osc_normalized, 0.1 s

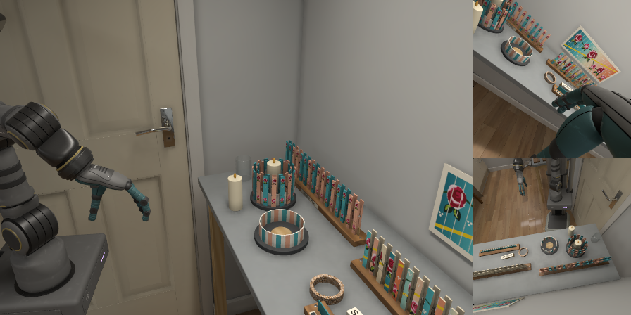R 347 -204 236, 0 0 -100, 100 0 0, 81, tips 13 -10 103, 18 89 104, 3 90 105. Base. Camera 537 -814 634, 5 90 -43, 100 -7 -2

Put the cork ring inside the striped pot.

[0.000, 0.000, 0.000, 0.000, 0.000, 0.000, -1.00, 0.000, 0.000, 0.000, -0.013, 0.000, 0.000, 0.000, -0.094, -0.006, 0.000, 0.000, 0.000]
